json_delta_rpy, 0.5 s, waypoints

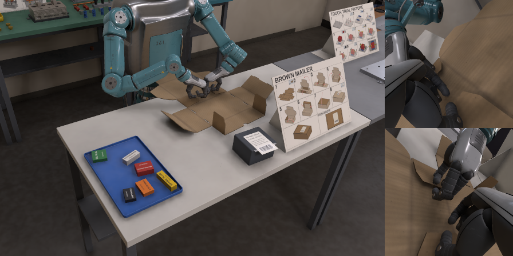R 477 -52 7, 5 7 -100, 59 80 9, 7, tips 17 32 105, 18 64 107, 6 43 74. L 465 32 7, -1 -8 -100, 22 97 -8, 7, tips 17 -32 104, 18 -64 107, 7 -43 74. Base. Camera 1520 -1017 905, -59 54 -60, 64 77 6

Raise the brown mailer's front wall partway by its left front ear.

{"right": {"position": {"x": -1.1, "y": -23.5, "z": 60.5}, "rotation": {"roll": 0.1, "pitch": -0.1, "yaw": 5.9}, "grip": 0.16, "thumb": {"thumb_x": 0.8, "thumb_y": -6.1, "thumb_z": 2.0}, "index": {"index_x": 0.0, "index_y": 4.0, "index_z": 0.0}, "middle": {"middle_x": -0.1, "middle_y": 0.5, "middle_z": -0.3}}, "left": {"position": {"x": 3.0, "y": 34.8, "z": 70.4}, "rotation": {"roll": 0.0, "pitch": 0.5, "yaw": 0.0}, "grip": 0.17, "thumb": {"thumb_x": -0.2, "thumb_y": 6.9, "thumb_z": 2.6}, "index": {"index_x": 0.0, "index_y": -4.0, "index_z": 0.0}, "middle": {"middle_x": 0.0, "middle_y": -0.1, "middle_z": 0.2}}, "base": {"forward": 0.1, "left": 0.0, "turn_left": 0.0}}
